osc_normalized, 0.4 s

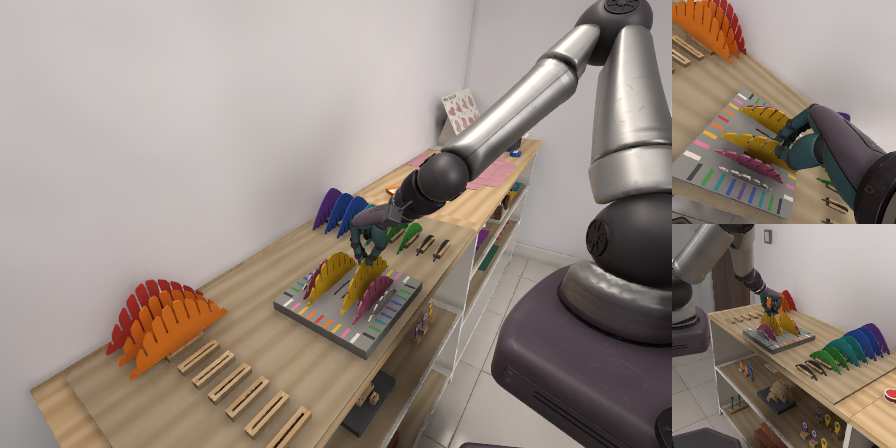R 433 124 138, 9 3 -100, 96 25 10, 0, tips 15 40 124, 23 52 125, 6 53 125, -10 43 56, -22 42 51. Base. Camera 14 503 524, 71 -52 -48, -61 -79 -5

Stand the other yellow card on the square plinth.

[-0.001, 0.002, -0.057, -0.001, -0.009, 0.001, 1.00, 0.000, 0.000, 0.000, 0.000, 0.000, 0.000, 0.000, 0.000, 0.000, 0.000, 0.000, 0.000, 0.000, 0.000, 0.000, 0.000, 0.000, 0.000]
